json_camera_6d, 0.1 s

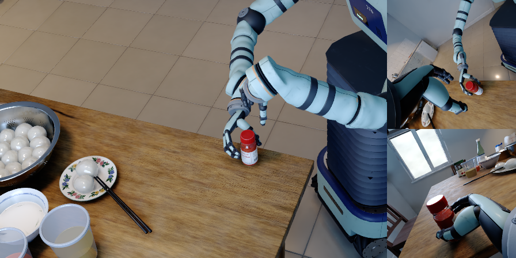R 144 51 1555, 52 77 -38, -85 45 -27, 52, tips 13 6 105, 18 71 106, 3 71 105. L 147 -42 1368, 11 71 70, 35 63 -70, 61, tips 13 -3 105, 18 -76 106, 3 -76 105. Camera 1188, -14 -70 -70
{"right": {"position": [0.144, 0.051, 1.555], "rotation": [0.038, -0.464, -0.885, -0.853, 0.446, -0.271], "gripper": 0.052, "thumb": [0.013, 0.006, 0.105], "index": [0.018, 0.071, 0.106], "middle": [0.003, 0.071, 0.105]}, "left": {"position": [0.147, -0.042, 1.368], "rotation": [0.931, -0.319, 0.177, 0.348, 0.628, -0.696], "gripper": 0.061, "thumb": [0.013, -0.003, 0.105], "index": [0.018, -0.076, 0.106], "middle": [0.003, -0.076, 0.105]}}

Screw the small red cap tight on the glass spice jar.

{"right": {"position": [0.144, 0.051, 1.555], "rotation": [0.038, -0.464, -0.885, -0.853, 0.446, -0.271], "gripper": 0.059, "thumb": [0.013, 0.003, 0.105], "index": [0.018, 0.074, 0.105], "middle": [0.003, 0.075, 0.105]}, "left": {"position": [0.147, -0.042, 1.368], "rotation": [0.931, -0.319, 0.177, 0.348, 0.628, -0.696], "gripper": 0.061, "thumb": [0.013, -0.003, 0.105], "index": [0.018, -0.076, 0.106], "middle": [0.004, -0.077, 0.105]}}
